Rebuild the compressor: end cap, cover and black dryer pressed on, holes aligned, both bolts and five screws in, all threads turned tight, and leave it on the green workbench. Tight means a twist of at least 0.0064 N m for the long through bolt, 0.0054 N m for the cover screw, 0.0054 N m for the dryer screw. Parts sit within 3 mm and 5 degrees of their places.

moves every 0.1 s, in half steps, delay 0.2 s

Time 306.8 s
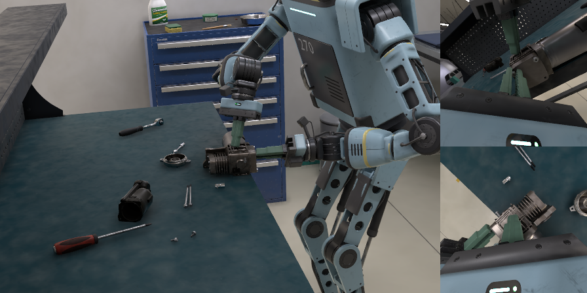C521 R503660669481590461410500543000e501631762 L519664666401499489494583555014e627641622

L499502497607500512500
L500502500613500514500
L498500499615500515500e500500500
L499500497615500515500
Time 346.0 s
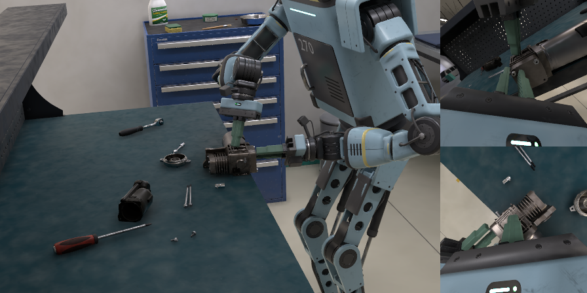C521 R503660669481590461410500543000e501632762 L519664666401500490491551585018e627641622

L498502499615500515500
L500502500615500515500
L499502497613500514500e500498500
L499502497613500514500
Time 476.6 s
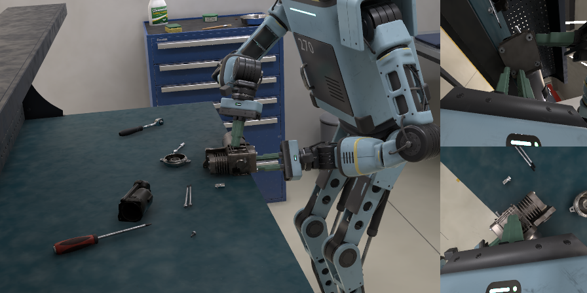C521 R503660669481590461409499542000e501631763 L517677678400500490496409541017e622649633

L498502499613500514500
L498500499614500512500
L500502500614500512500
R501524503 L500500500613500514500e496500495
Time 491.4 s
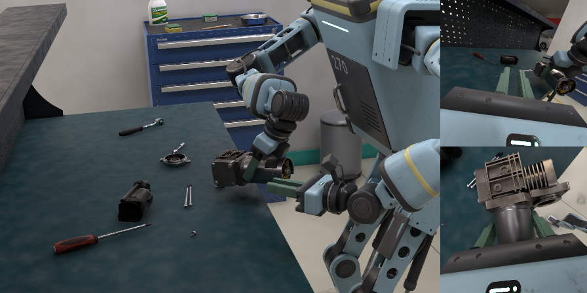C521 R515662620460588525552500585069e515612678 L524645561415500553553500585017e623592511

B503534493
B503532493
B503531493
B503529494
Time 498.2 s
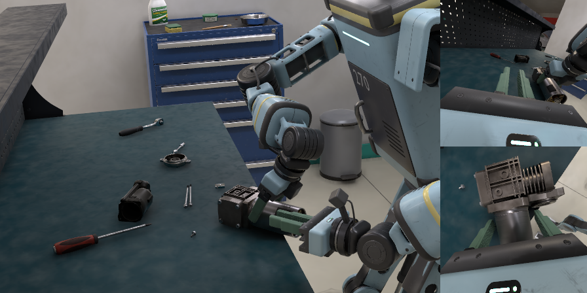C521 R519668584464590527559499581083e521609642 L523645525419500558558500581017e619592471

R453448579497496493500
R444460590502496501500
R440472597502496504500
R439476599503496507500
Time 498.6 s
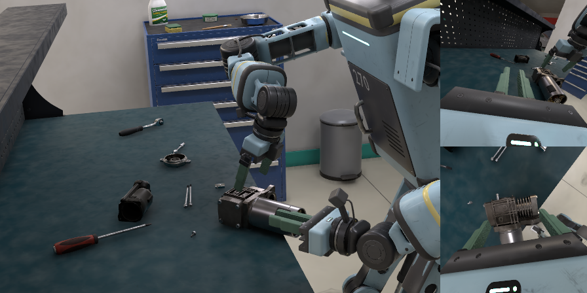C521 R511654598472594519556500583102e510595659 L523645525419500558558500581017e619592471

R438480600504496505500
R438484600504496505500
R438490600504496505500e509474601
R441496600504494505500e516476598
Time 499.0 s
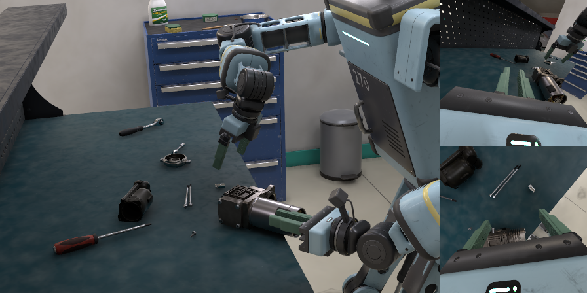C521 R498649620468593520553500585102e507589682 L523645525419500558558500581017e619592471

R439500599501494505500e522484595
R439504601501496505500e529490592
R439508599504496505500e535502586
R439514599504496505500
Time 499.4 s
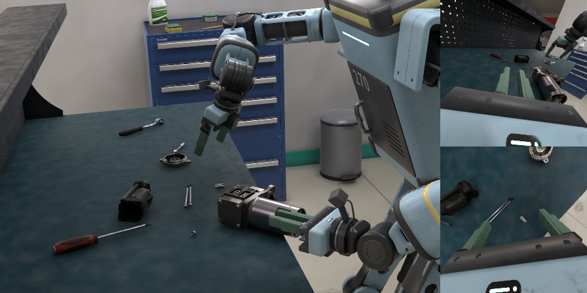C521 R483649645463591520549501587102e513584709 L523645526419500558558500581017e619592471

R439520599504496505500
R442522598503496507500
R443528596501496505500
R443532596502494504500
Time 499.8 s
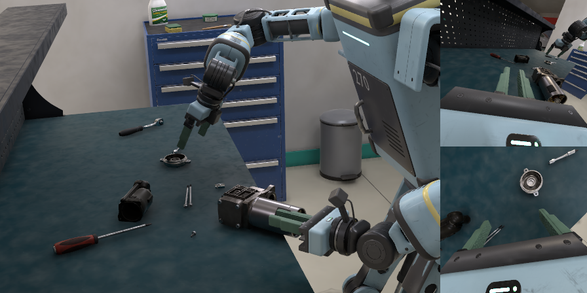C521 R470653668459589521546500589102e522586725 L523645525419500558558500581017e619592471

R441536595504494505500e528502535
R446538587504496505500e521502524
R466522552
R491506515
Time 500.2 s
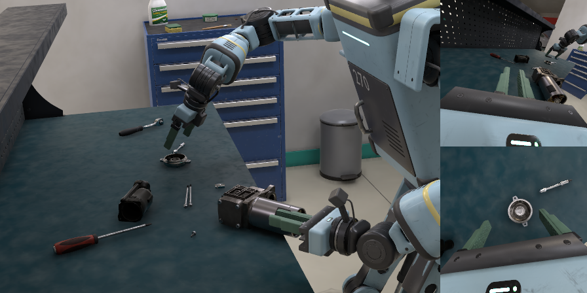C521 R458661688455587522543500590102e528587732 L523645526419500558558500581017e619592471

hold
hold
hold
hold
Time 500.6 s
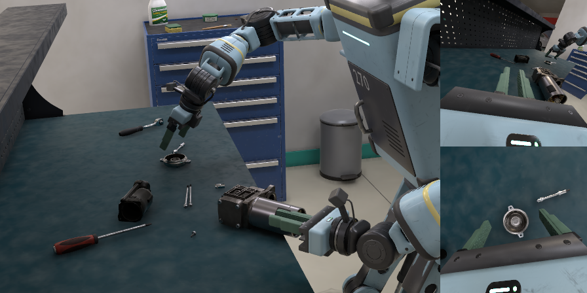C521 R457661691455587522543500590102e529587733 L523645525419500558558500581017e619592471

hold
R502524497500500500485
R504548493
R505560496
R501554498
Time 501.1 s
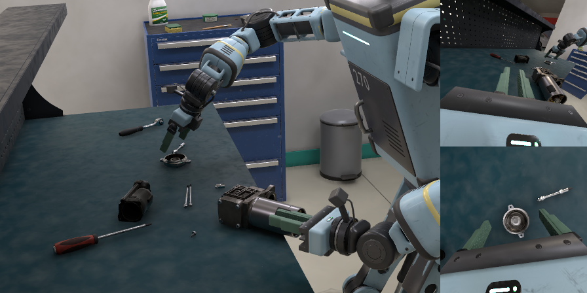C521 R457665690455587522543500590095e528588732 L523645525419500558558500581017e619592471

R500544500
R501532498
R501518498
hold
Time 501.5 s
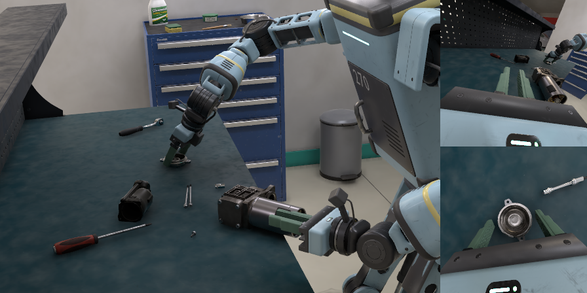C521 R457677690455587522543500590087e527595729 L523645526419500558558500581017e619592471

hold
R500500500499498502460
R499500502500500500460
R501500503500500500460
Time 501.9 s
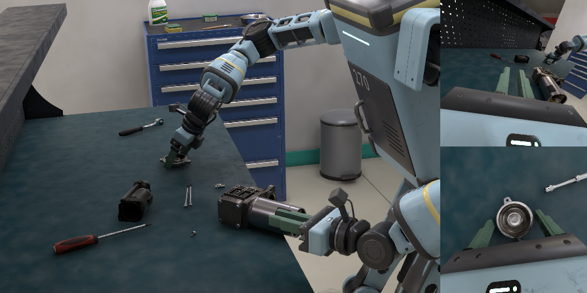C521 R457677689454586521543500590079e527595729 L523645525419500558558500581017e619592471

R500500500500500500490
R500500500500500500490
R500500500500500500490
hold
hold
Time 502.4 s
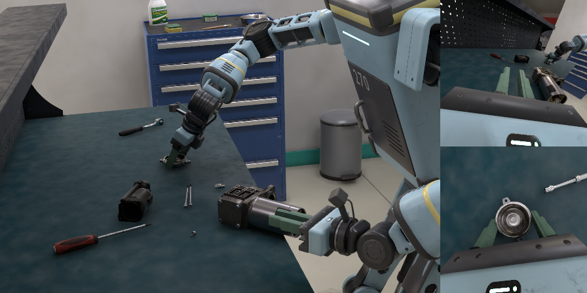C521 R457677690454586521543500590070e527595729 L523645525419500558558500581017e619592471

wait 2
R500474500e499482506 L493470543499502506540
R503448495499502497500e499470509 L486440585498504515540
R512444477496506491500 L484436605497504517540
R525456454497512482500 L485452610496504519540
R539466428496518472500 L483472614498504520539
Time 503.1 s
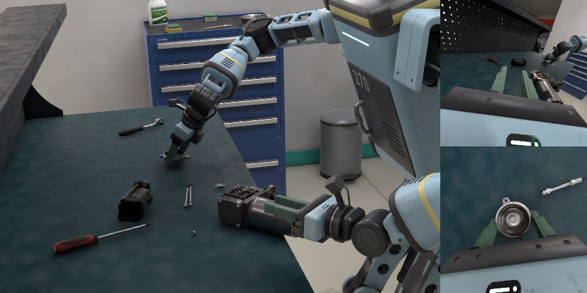C521 R458670689456587521544500590070e527590730 L521636537420495559559506580043e618596471

R551470407494522464500 L482488615498504520500
R556474398491524460500e455492431 L482508615498502520500
R559474398491526460500e458494426 L482526613498502520500
R557472397491526460500e463500425 L483546606498502520500
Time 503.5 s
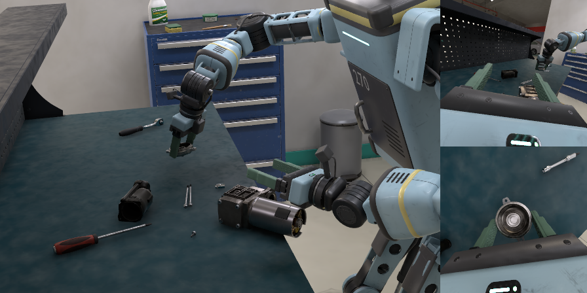C521 R467663671480596521555493583070e518589719 L518631563423484561559516579089e614621481

R557472397491526460500e469504423 L486554594497502517500
R557474397491526460500 L491538558498502511500
R558470395491526460500 L498512520
R556470394490524459500
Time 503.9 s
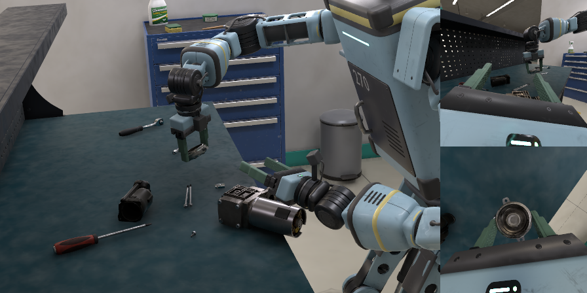C521 R479657648514598515566480572070e511589702 L515640585426474563558525578089e607639496

R556470394490524459500
R556470394491526460500
R556468394491526460500
R556466394490524462500
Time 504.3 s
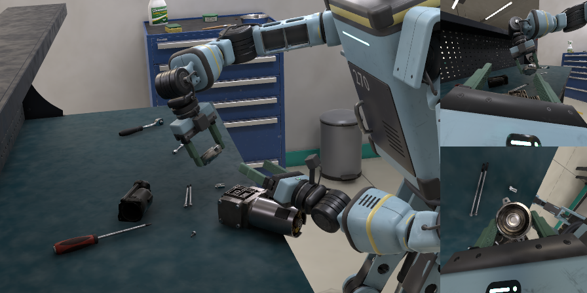C521 R491650625545589502570463562070e508593686 L515641586427474563558525578089e607639496

R554466395490524462500
R554466395491524460500
R550468401492524463500
R530480439494516478500
